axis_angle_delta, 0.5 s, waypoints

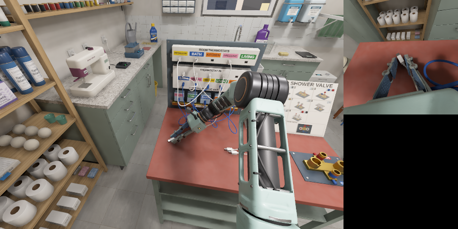R 532 220 23, -23 69 -68, 95 31 0, 27. Base. Camera 3 149 637, 76 13 -64, 17 -99 0

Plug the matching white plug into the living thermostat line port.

position: 0.0 0.1 -0.2; gripper: 0.0
base: 0.0 0.0 0.0
